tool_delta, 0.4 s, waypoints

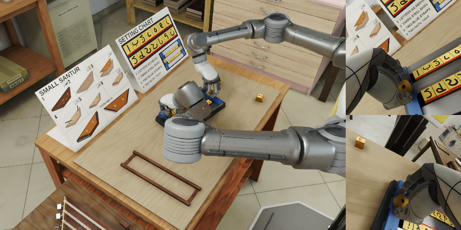R 162 948 1127, 0 100 0, 60 0 -80, 23, tips 15 31 134, 25 70 135, 6 70 135, -11 43 68. L -6 947 969, 2 100 4, 72 1 -69, 24, tips 15 -30 134, 25 -70 135, 6 -71 135, -11 -43 69. Base. Camera 1843, 0 70 72, 100 0 0

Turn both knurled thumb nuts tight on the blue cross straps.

R500501500500501555485t503526491i498489497m500489496r500501495 L499501500496500551485t502477493i499509498m500511496r500499495 B501500500
